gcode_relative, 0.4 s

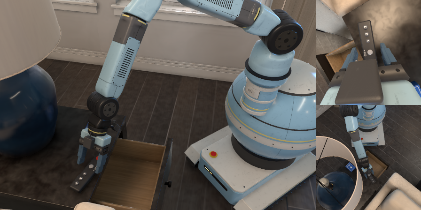R 968 -45 696, 45 23 -86, 47 -88 1, 70. Camera 1098 589 1520, -41 -62 -67, -84 54 0

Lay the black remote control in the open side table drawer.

G91 G1 X7.8 Y4.1 Z-16.1 A0.0 B0.2 C0.1 S29.7
